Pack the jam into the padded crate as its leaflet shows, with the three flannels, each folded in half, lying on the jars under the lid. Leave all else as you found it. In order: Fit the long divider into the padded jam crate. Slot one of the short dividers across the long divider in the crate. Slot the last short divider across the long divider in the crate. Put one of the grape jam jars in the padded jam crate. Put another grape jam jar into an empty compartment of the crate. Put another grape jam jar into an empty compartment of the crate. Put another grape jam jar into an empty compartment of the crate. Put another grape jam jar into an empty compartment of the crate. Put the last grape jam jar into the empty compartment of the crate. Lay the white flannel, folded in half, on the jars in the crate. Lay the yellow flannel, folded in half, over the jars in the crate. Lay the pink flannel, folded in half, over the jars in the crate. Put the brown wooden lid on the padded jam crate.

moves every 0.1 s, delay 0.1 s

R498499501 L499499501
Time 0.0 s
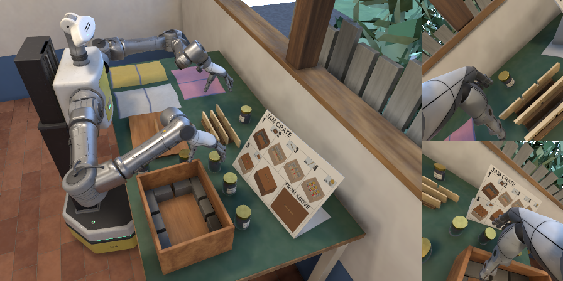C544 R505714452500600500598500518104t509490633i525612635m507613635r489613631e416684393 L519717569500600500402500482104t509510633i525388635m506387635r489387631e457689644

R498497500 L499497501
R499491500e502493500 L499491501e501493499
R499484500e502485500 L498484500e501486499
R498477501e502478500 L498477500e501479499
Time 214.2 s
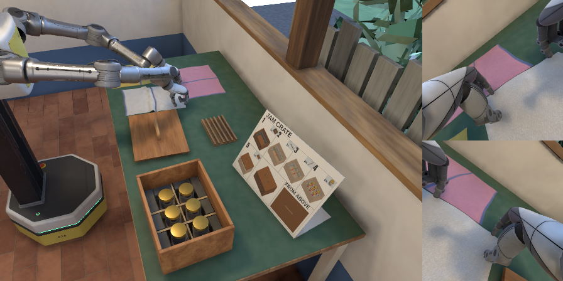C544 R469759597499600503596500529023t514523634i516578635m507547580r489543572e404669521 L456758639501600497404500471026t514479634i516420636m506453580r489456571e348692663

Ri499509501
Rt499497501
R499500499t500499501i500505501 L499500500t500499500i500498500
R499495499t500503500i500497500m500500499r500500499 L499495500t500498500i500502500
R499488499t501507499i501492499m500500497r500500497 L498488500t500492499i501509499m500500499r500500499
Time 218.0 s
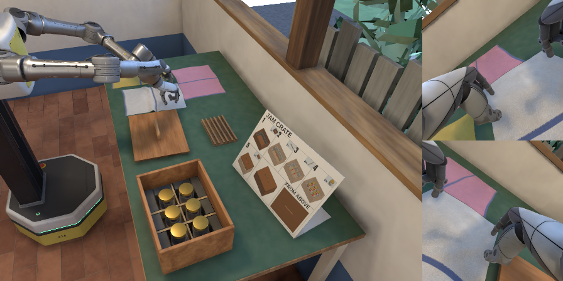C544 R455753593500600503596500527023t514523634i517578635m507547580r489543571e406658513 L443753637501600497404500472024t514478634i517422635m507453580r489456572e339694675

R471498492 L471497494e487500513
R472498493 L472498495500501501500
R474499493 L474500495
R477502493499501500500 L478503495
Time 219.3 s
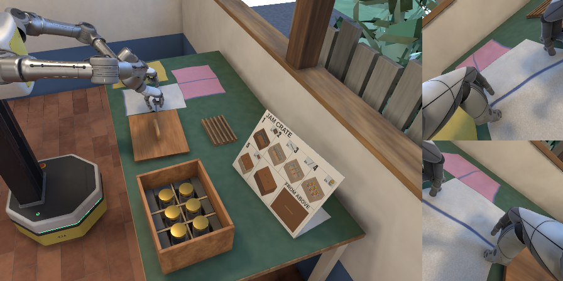C544 R436758588499600503597500526023t514523634i517578635m507547580r489543571e406657508 L424758633501600497404500474024t514478634i517422635m507453580r489456572e328698683

R499500499 L499500500
R499501499 L499501499
L499502499
R499500500 L500502499
R499500500 L499503500
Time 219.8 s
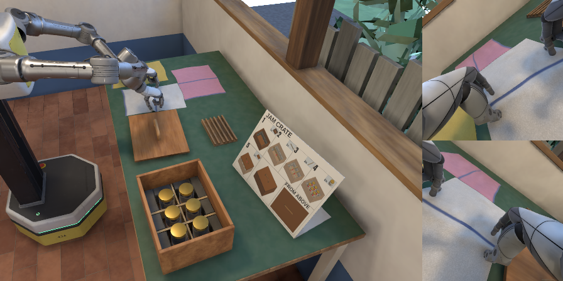C544 R436758588499600503597500526023t514523634i517578635m507547580r489543571e406657508 L424758633501600497404500474024t514478634i516422635m507453580r489456572e327699682

Lt500499500
R500501500
R500502500 L499502499i499499501
hold
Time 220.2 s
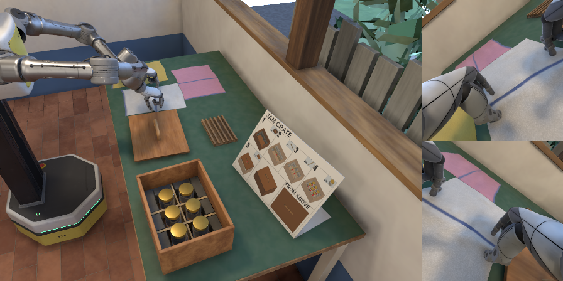C544 R436758588499600503597500526023t514523634i517578635m507547580r489543571e406657509 L424758633501600497404500474024t514478634i516422635m507453580r489456572e327699682

R499502499 Lt500499500
hold
Li500498500
hold
Rt500500501
Lt500499500i500498500
Ri499501501
Rt500502500i499499500 Lt501497500i500501500
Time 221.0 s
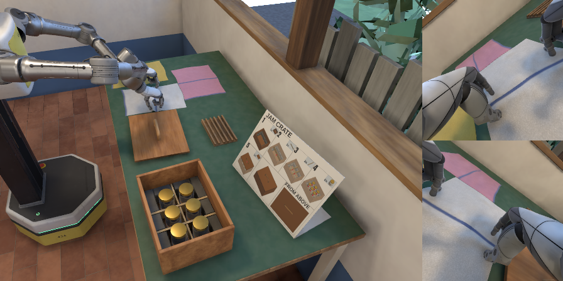C544 R436758588499600503597500526023t514523634i516578635m507547580r489543571e406658509 L424758633501600497404500474024t514477634i516422635m507453580r489456572e327699682

R500501500t501505500i500495500 Lt501494500i500504500
Rt501506500i500494500 L499501500
Li500505500
Rt500504499i500497499 Lt500500499i500506500
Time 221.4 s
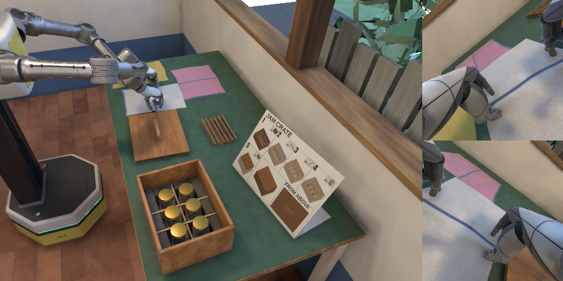C544 R436758588499600503597500526021t514524635i516576636m507547580r489543571e406657509 L424758633501600497404500474020t515474635i516423636m507453580r489456572e328699682

R499501499t502518496i502484496m500500498r500500498 L499502500t500502500i500506500
Rt503530491i504473491m500500496r500500497 Lt501493498i501508498r500500499
Rt503532489i504472490r500500497 Lt502479495i503520494m500500497r500500497
Rt501518493i503485494m500500497r500500497 L498501499t504467489i505531488
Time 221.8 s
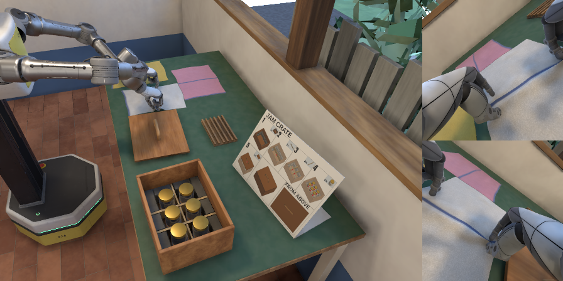C544 R436759588499600503597500526000t517542631i518558631m507547577r489543569e406658509 L424758634502600497404501474015t515471633i516426635m507453580r489456571e328699682

Rt500508497i501494498m500500497r500500497 L498500499t502472490i504527489m500500496r500500497
R499500499t499504499i500498500m500500497r500500497 L499500499t501484494i502513495m500500497r500500497
Rt499500501i499500501m500500497r500501497 L499501499t500489496i501509497m500500497r500500497
R499501499t498498502i499502502m500500497r500501497 L499501499t500493498i501505499m500500497r500500497
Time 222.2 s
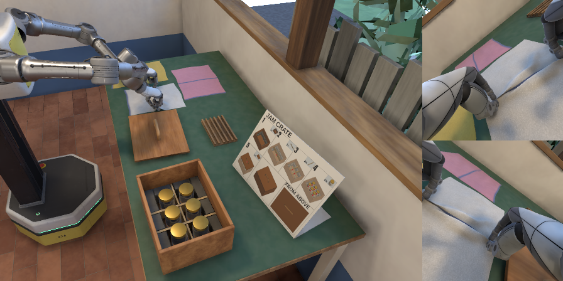C544 R436759588499600503597500526000t518543631i518558632m507547574r489543565e406658509 L424759634501600497404500474000t518457631i518441631m507453575r489456567e327699682

Rt499497502i499503502m500500497r500501497 L499502499t499497500i500502501m500500497r500499497
Rt499497501i499503501m500501498r500501498 Lt499500501i500499502m500500497r500499497
Rt499497501i500503501m500500501r500501501 Lt499502501i499497502m500500497r500499497
Rt499496501m500500503r500500503 Lt499502501m500499497r500499498
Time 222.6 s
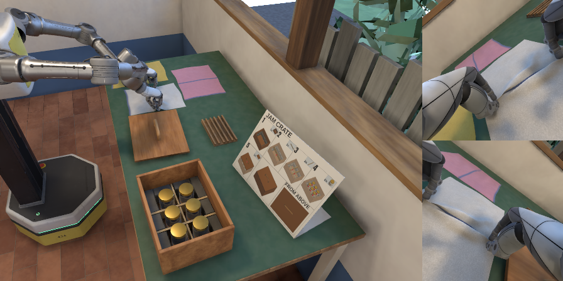C544 R436759588499600503597500526000t517542632i518560634m507548570r489545562e406658509 L424759633501600497404500474000t517458632i518441633m507453572r489455563e327699682

Ri499503501m499499504r500499504 Lt499502501i499496501m500499499r500499500
R499502500i499504501m499500504r500499503 L499501500t499503501i499495501m500500502r500500502
Rt499495501r500499503 Li499495502m500501504r500501504
R499501499m500500503 Lt499504502i499495502m500501504r500501504
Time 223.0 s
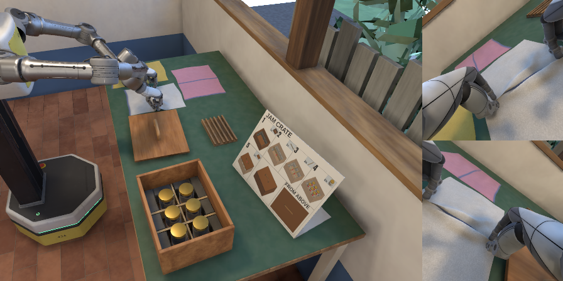C544 R436759588499600503597500526000t517541632i518561634m507547575r489544566e406658509 L424759633501600497404500474000t517458632i518439633m507452571r489455563e327699682

Rt499495502r500500502 L499502500m500500504r500501503
Rm500500502 L499502500m500500503r500501503
Rr500500501 Li499496501m500500503
Rr500500501 L499502500r500500502
Rm500500501
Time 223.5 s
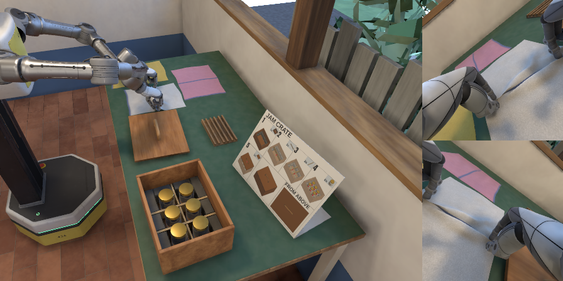C544 R436759588499600503597500526000t517541633i517563634m507547578r489544569e406658509 L424759633501600497404500474000t517459633i517439634m507453577r489456568e327699682

Rr500500501 Lm500500501r500500501
hold
Lr500500501
Rt499498500i500499500 Lt500501500i500500501
Rt500509497i501489497m500500499r500500499 L499501500t501490497i502510497m500500499r500500499
Rt502521491i504478491m500500497r500500497 Lt502478491i504521491m500500497r500500497
R499501499t503530486i506470485 Lt504469485i506530484
Rt503529485m500500497r500500497 Lt504470485m500500497r500500497
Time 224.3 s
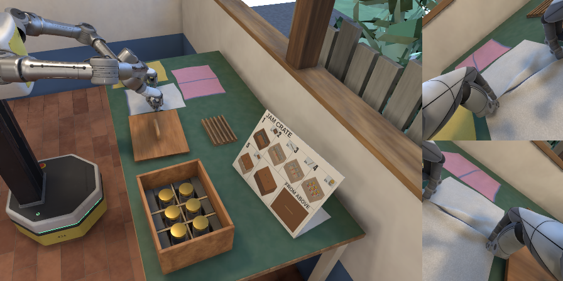C544 R436759588499600503597500526000t517542632i518558633m507547578r489544569e406658509 L424759633501600497404500474000t518456633i518440634m507453577r489456569e327699682

Rt503529486i505473485m500500497r500500497 Lt504470485m500500497r500500497
Rt503530486i505472485m500500497 L498502500t503470485m500500497
Rt503530486m500500497r500501497 Lt503470485i506530484m500500497r500499497
Rt503530485m500500497r500501497 Lt503470485m500500497r500499497
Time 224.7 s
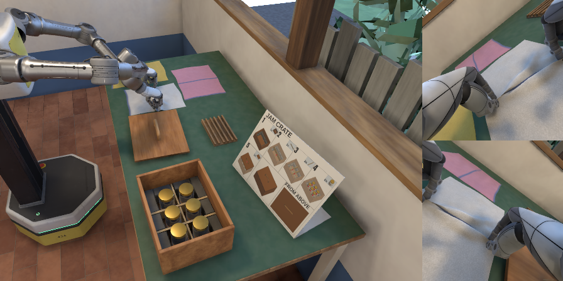C544 R436759588499600503597500526000t517543632i518558634m507547574r489544565e406658509 L424759633501600497404500474000t518456633i518440634m507453573r489456565e327699682

R500501500t503531485i505471484m500500497r500501497 L499501500t503470484m500500497r500499497
Rt504531485m500500497 Lt503469484i506531483m500500497r500499498
Rt504531485m500501497r500501498 L499502500t504469484m500499498
Rt504531485 Lt504469484m500499498r500498499
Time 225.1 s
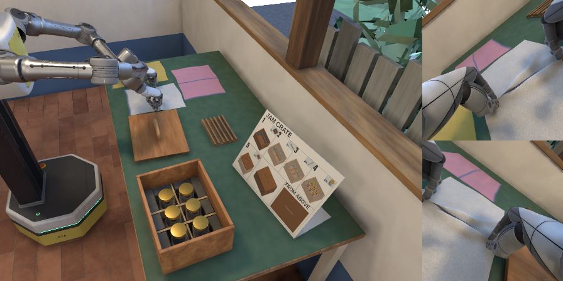C544 R436759588499600503597500526000t517543633i518558634m507547570r489545562e406658509 L424759633501600497404500474000t518456633i518441634m507453570r489455561e327699682

Rt504531484i506470483r500501499 L498502500t504469484
Rt504531484 Lt504469484
Rt504531484 Lt504469484
Rt504531484 Lt504469484
Rt504532484 Lt504469484
R500498499t504532484 L499498500t504469484
R500494499t504532484 L499495500t504469484
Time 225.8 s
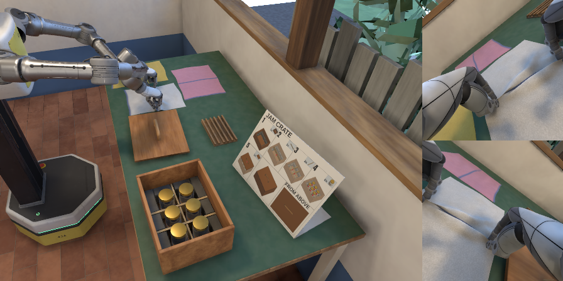C544 R436759588499600503597500526000t517543633i518558634m507548568r489546560e406658509 L424759633501600497404500474000t518456633i518441634m507452568r489453560e327699682

R500491500t504532484 L499492500t504469484
R499490500t504532484 L498490500t504469484
R499490499t504532484 L498489500t504469484
R499490499t504532484 L499490500500501500500t504469484
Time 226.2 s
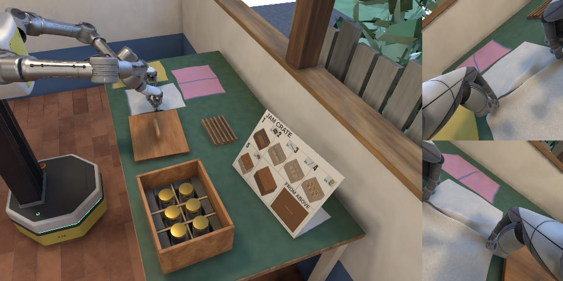C544 R436756588499600503597500526000t517543633i518558634m507548568r489546560e406656508 L424756634501600497404500474000t518456633i518441634m507452568r489453560e327698683

R499490500t504532484 L500490500t504469484
R499491500t504532484 L500491500t504469484
R500492499t504532484 L500492500t504469484
R500494499t504532484 L499494499t504469484
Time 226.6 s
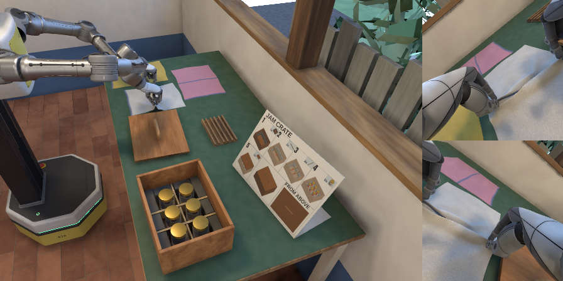C544 R436752588499600503597500526000t517543633i518558634m507548568r489546560e406653507 L424752634501600497403500474000t518456633i518441634m507452568r489453560e328696684

Rt504532484 L499496499t504469484
R499498500t504532484 Lt504469484
Rt504532484 Lt504469484
Rt504532484 Lt504469484
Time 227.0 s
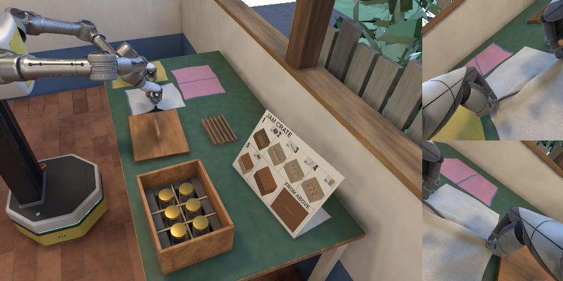C544 R436751588499600503597500526000t517543633i518558634m507548568r489546560e406652507 L424751634501600497403500475000t518456633i518441634m507452568r489453560e328695684

Rt504532484 Lt504469484
Rt504532484 Lt504469484
Rt504532484 Lt504469484
Rt504532484 Lt504469484
Rt504532484 Lt504469484
Rt504532484 Lt504469484
Rt504532484 Lt504469484
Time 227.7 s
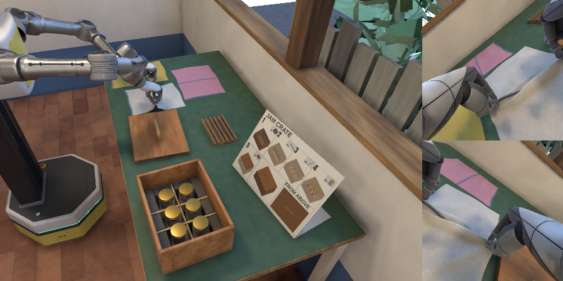C544 R436751588499600503597500526000t517543633i518558634m507548568r489546560e406652507 L424751634501600497403500475000t518456633i518441634m507452568r489453560e328695684

Rt504532484 Lt504469484
Rt504532484 Lt504469484
Rt504532484 Lt504469484
Rt504531485 Lt504469484
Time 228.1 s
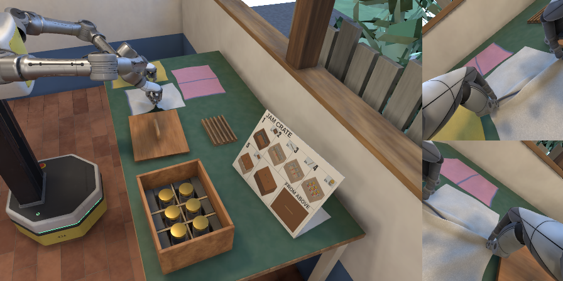C544 R436751588499600503597500526000t517543633i518557634m507548568r489546560e406652507 L424751634501600497403500475000t518456633i518441634m507452568r489453560e328695684

Rt504531484 Lt504469484
R499499499t504532484 Lt504469484
Rt504532484i507469483 Lt504469484
Rt504532484 Lt504469484
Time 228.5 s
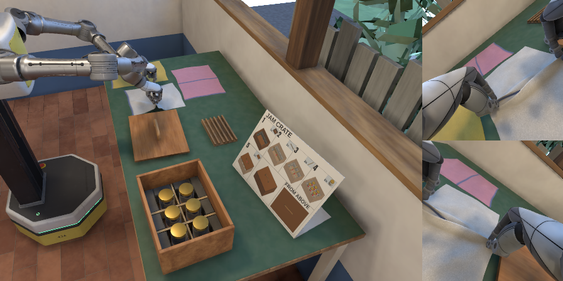C544 R436751588499600503597500526000t517543633i518558634m507548568r489546560e406652507 L424751634501600497403500475000t518456633i518441634m507452568r489453560e328695684

Rt504532484 Lt504469484
Rt504532484i507467482 Lt504469484
Rt504532484 Lt504469484
Rt503531484i507466481 Lt504469484
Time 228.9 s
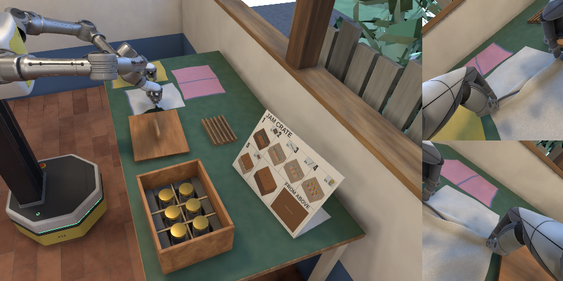C544 R436751588499600503597500526000t518546633i517560635m507548568r489546560e406652507 L424751634501600497403500475000t518456633i518441634m507452568r489453560e328695684

Rt503531484i507465481 Lt504469484
Rt504531483 Lt504469484
Rt504533483 Lt504469484
Rt504533483 Lt504469484
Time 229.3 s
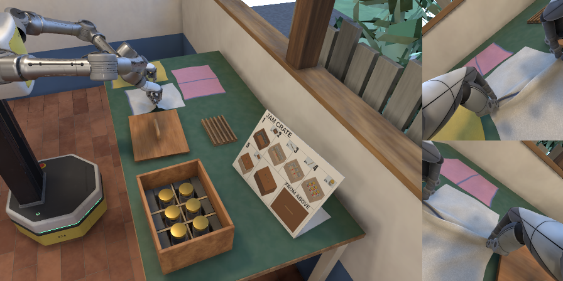C544 R436751588499600503597500526000t518545634i518559635m507548568r489546560e406652507 L424751634501600497403500475000t518456633i518441634m507452568r489453560e328695684

Rt504534483 Lt504469484
Rt504533482i507465480 Lt504469484
Rt504534482 Lt504469484
Rt504534482 Lt504469484
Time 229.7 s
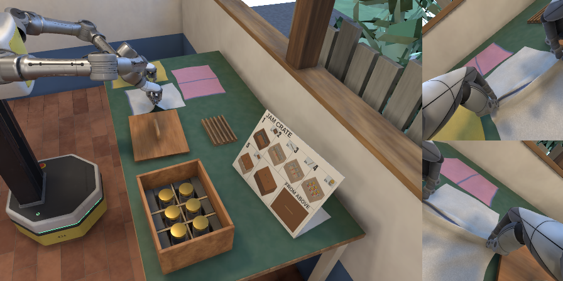C544 R436751588499600503597500526000t518545634i518559636m507548568r489546560e406652507 L424751634501600497403500475000t518456633i518441634m507452568r489453560e328695684

Rt504534482 Lt504469484
Rt504534482 Lt504469484
Rt504534482 Lt504469484
Rt504534482 Lt504469484
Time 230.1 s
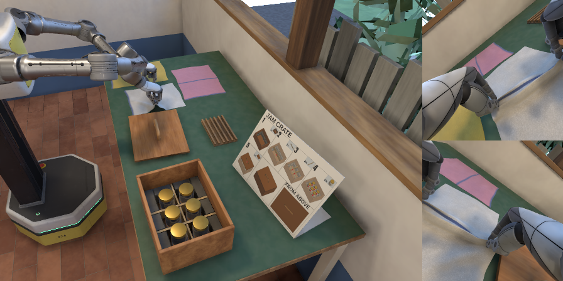C544 R436751588499600503597500526000t518544634i518558635m507548568r489546560e406652507 L424751634501600497403500475000t518456633i518441634m507452568r489453560e328695684

Rt504535482 Lt504469484
R499494499t504534482 L499494499t504469484
R499487499t504534482 L499487499t504469484
R499483500t504534482 L499483500t504469484
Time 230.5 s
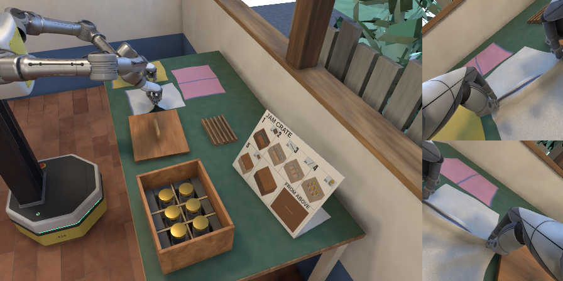C544 R436750588499600503597500526000t517544634i518558635m507548568r489546560e406652507 L424750634501600497403500475000t518456633i518441634m507452568r489453560e328695684

R499482500t504534482 L499482500t504469484
R499481500t504534482 L499481500t504469484e505488502
R499481499t504534482 L500481499t504469484
R499482499t504534482 L500482499t504469484
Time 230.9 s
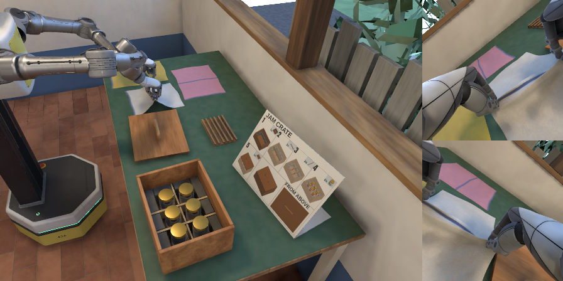C544 R436743588499600503597500526000t517544634i518558635m507548568r489546560e406647505 L424743634501600497403500475000t518456633i518441634m507452568r489453560e329691686

R499482499t504534482 L499481499t504469484
R499482499t504534482 L499481500t504469484
R500481500t504534482 L499482500t504469484
R499482500t504534482 L499482500t504469484
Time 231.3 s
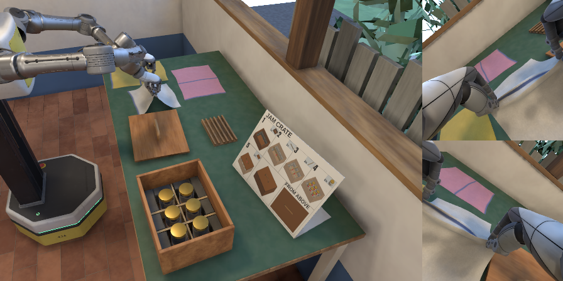C544 R436736588499600503597500526000t517544634i518558635m507548568r489546560e405642503 L424736634501600497403500475000t518456633i518441634m507452568r489453560e330687687

R499482499t504534482 L499481499t504469484
R499482499t504534482 L499481499t504469484
R499481499t504534482 L499482499501500501500t504469484
R499482499t504534482 L499482500t504469484e505487501
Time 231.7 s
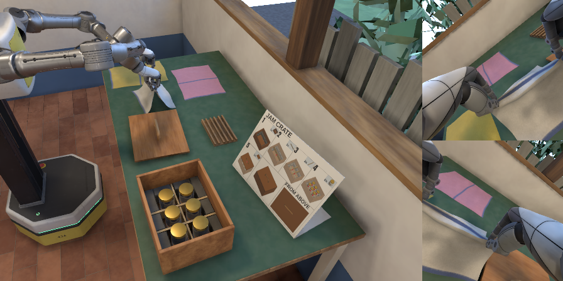C544 R436728588499600503597500526000t517544634i518558635m507548568r489546560e405638502 L424729634501600497403500475000t518456633i518441634m507452568r489453560e330684688

R499482500t504534482 L500481500500500500500t504469484e504488501
R499482500t504534482 L499481499t504469484e503489501
R499481500t504534482 L499481499t504469484
R499481499t504534482 L499482500t504469484
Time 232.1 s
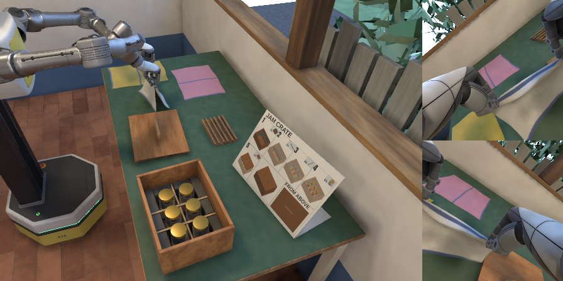C544 R436721588499600503597500526000t517544634i518558635m507548568r489546560e404634501 L424721634501600497403500475000t518456633i518441634m507452568r489453560e332678688

R499481499t504534482 L499482500t504469484
R499482499t504534482 L499481499t504469484
R499482500t504534482 L499481499t504469484
R499482500t504534482 L499482500t504469484
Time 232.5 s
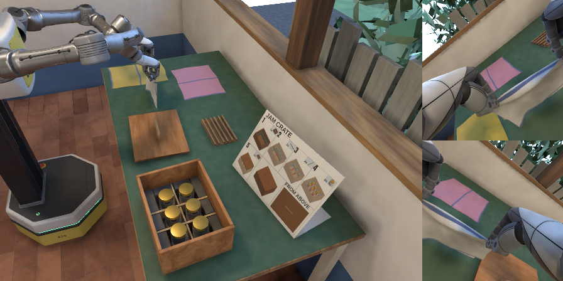C544 R436714588499600503597500526000t517544634i518558635m507548568r489546560e403629499 L424714634501600497403500475000t518456633i518441634m507452568r489453560e332674689

R499482499t504534482 L499482500t504469484
R499485499t504534482 L499484499t504469484
R498488499t504534482 L499487499t504469484
R499492499t504534482 L500492499t504469484
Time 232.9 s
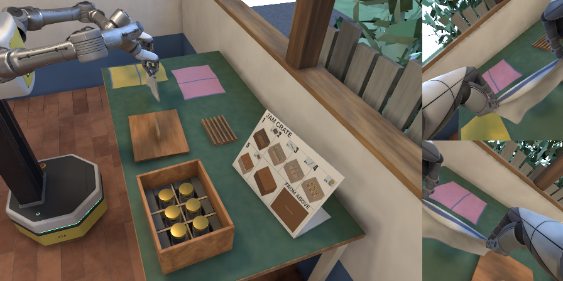C544 R436707588499600503597500526000t517544634i518558635m507548568r489546560e402626498 L424707634501600497403500475000t518456633i518441634m507452568r489453560e333671689

Rt504534482 Lt504469484
R499499500t504534482 Lt504469484
Rt504534482 Lt504469484
Rt504534482 Lt504469484
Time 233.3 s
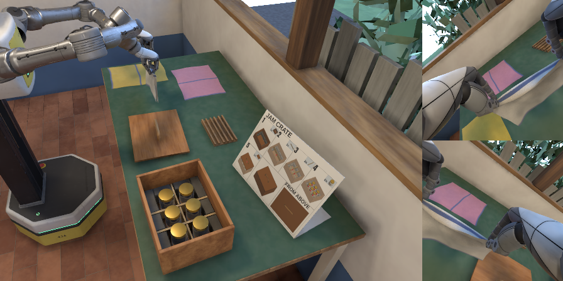C544 R436705588499600503597500526000t517544634i518558635m507548568r489546560e402625497 L424705634500600497403500474000t518456633i518441634m507452568r489453560e334670689

Rt504534482 Lt504469484
Rt504534482 Lt504469484
Rt504534482 Lt504469484
Rt504534482 Lt504469484
